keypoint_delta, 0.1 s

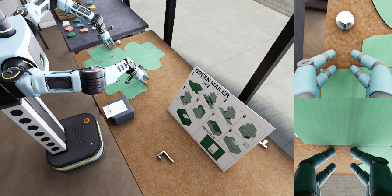R -20 824 801, 46 82 35, -61 0 79, 28, tips 18 -23 131, 19 21 131, -19 23 131, -19 -23 131. L -302 830 1169, 18 97 14, 61 0 -79, 30, tips 19 23 131, 19 -23 131, -19 -22 131, -19 23 131. Base. Camera 1629, 0 79 61, 100 1 0

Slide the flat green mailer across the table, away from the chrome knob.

R468505496503502492497501502t501502500i500508502m500500500r500500500 L476505497497500502503500496t500500500i500500500m500497501r500497500 B500500500
